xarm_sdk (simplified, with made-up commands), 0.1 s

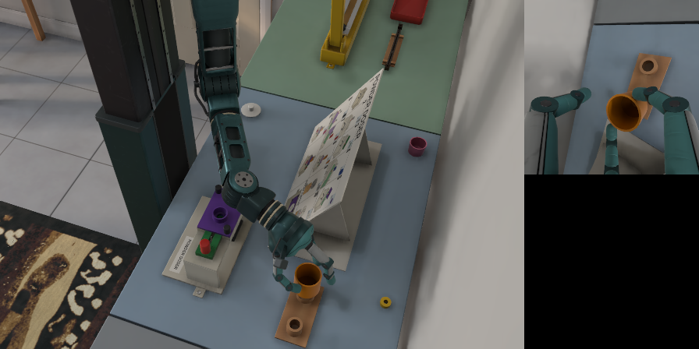R 367 -228 118, 56 -17 -81, -77 24 -59, 71, tips 0 -44 153, 38 22 153, -38 22 152. Base. Camera 452 -787 1159, -21 58 -78, 94 34 0
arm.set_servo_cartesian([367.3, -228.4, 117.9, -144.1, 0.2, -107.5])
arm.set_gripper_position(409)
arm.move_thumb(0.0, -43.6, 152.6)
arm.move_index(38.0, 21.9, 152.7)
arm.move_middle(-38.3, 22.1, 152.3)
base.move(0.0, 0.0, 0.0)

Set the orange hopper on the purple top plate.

arm.set_servo_cartesian([367.1, -229.3, 113.4, -144.1, 0.1, -107.5])
arm.set_gripper_position(376)
arm.move_thumb(0.0, -39.5, 151.6)
arm.move_index(32.5, 19.4, 151.7)
arm.move_middle(-33.8, 19.6, 151.3)
